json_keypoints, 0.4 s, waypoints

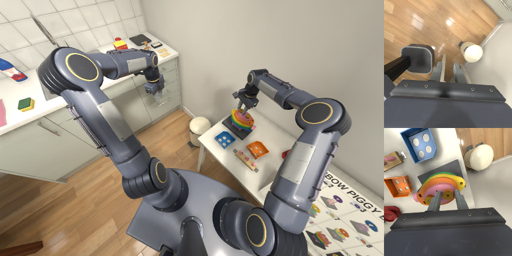R 609 -65 159, 0 0 -100, 70 71 0, 34. L 469 401 219, 0 0 -100, 100 0 0, 29. Base. Camera 37 28 749, 49 19 -85, 37 -93 0
{"right": {"points": [609.1, -65.3, 279.0, 590.0, -84.7, 159.0, 628.1, -46.0, 159.0]}, "left": {"points": [468.9, 401.5, 339.1, 492.8, 401.2, 219.1, 444.3, 401.2, 219.2]}, "base": [0.0, 0.0, 0.000]}

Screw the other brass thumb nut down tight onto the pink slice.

{"right": {"points": [608.9, -65.5, 278.4, 600.0, -91.4, 158.4, 618.0, -40.2, 158.3]}, "left": {"points": [469.6, 400.8, 339.2, 493.5, 400.6, 219.1, 445.0, 400.6, 219.2]}}
